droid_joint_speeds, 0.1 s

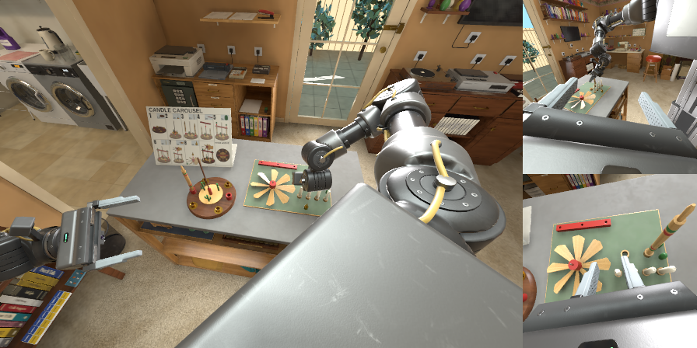R joints 79 68 -124 129 -60 -69 7, 381 -496 144, 49 -41 -77, -65 -76 0, 40. L joints 60 43 -70 106 -34 45 -142, 426 53 369, -37 -93 -7, -88 37 -29, 110. Torso joints 925. Base. Head -39 50. Camera 109 -50 757, 50 -41 -76, -64 -77 0

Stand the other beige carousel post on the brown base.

[-0.31, 0.07, 0.16, -0.21, -0.80, -0.06, 1.18, 0.63, -0.07, -0.03, -0.10, -0.08, 0.00, 0.00, -0.17, 0.00, 0.069, 0.000, 0.000, 0.00, 0.00, 0.00]
